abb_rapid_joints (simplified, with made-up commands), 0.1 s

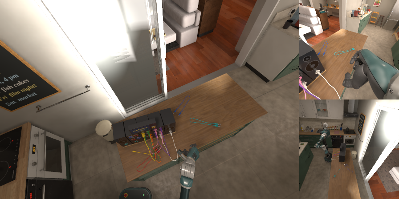R joints -19 59 47 99 -127 68 -126, 453 -600 1162, 46 24 -85, 51 -86 3, 18, tips 17 23 107, 17 71 108, 6 43 74, -10 40 66, -21 39 60. Torso joints 847. Base. Camera 236 -470 2213, 53 11 -84, -2 -99 -14
MoveAbsJ [-18.7,58.8,46.6,98.8,-126.7,67.8,-126.5], v10, fine, tool0;
g_MoveTo 18.5;
Set_thumb [16.6,23.4,106.6];
Set_index [16.7,70.6,108.0];
Set_middle [6.3,43.3,74.0];
Set_ring [-9.9,40.0,66.3];
Set_little [-21.0,38.7,59.7];
Set_torso [846.5];
Set_base [0.0,0.0,0.0];

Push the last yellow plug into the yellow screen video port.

MoveAbsJ [-19.3,57.9,46.0,102.2,-126.6,68.2,-125.7], v150, fine, tool0;
g_MoveTo 19.1;
Set_index [16.2,71.2,107.9];
Set_middle [6.3,43.2,74.0];
Set_ring [-10.0,40.3,65.9];
Set_little [-20.7,38.7,59.8];
Set_base [-0.1,-0.3,0.0];
